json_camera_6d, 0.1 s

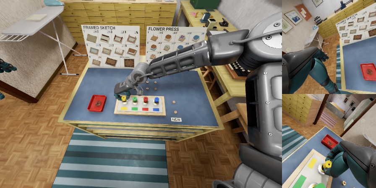R -103 24 562, 0 53 85, -100 -2 2, 19, tips 15 29 124, 24 62 125, 6 63 125, -10 43 56. L -412 -41 283, 0 53 85, 41 77 -49, 96, tips 15 12 123, 21 -106 124, 4 -106 125, -13 -107 122. Base. Head -24 58. Camera 1431, 0 -53 -85
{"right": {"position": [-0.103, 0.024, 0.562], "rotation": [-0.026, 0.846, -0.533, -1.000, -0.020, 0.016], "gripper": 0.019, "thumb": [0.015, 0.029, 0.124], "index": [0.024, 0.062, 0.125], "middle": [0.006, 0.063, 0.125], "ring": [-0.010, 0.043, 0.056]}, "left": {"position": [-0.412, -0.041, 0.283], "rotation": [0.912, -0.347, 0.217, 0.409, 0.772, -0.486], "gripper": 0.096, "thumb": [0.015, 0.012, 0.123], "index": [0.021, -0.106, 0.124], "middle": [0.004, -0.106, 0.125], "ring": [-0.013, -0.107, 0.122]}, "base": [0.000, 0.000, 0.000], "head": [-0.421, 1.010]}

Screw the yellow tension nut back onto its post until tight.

{"right": {"position": [-0.104, 0.024, 0.562], "rotation": [0.035, 0.845, -0.533, -0.999, 0.031, -0.016], "gripper": 0.017, "thumb": [0.015, 0.028, 0.124], "index": [0.024, 0.063, 0.125], "middle": [0.006, 0.064, 0.125], "ring": [-0.010, 0.042, 0.057]}, "left": {"position": [-0.412, -0.041, 0.283], "rotation": [0.912, -0.347, 0.217, 0.409, 0.772, -0.486], "gripper": 0.096, "thumb": [0.015, 0.012, 0.123], "index": [0.021, -0.106, 0.124], "middle": [0.004, -0.106, 0.125], "ring": [-0.013, -0.107, 0.122]}, "base": [0.000, 0.000, 0.000], "head": [-0.421, 1.010]}
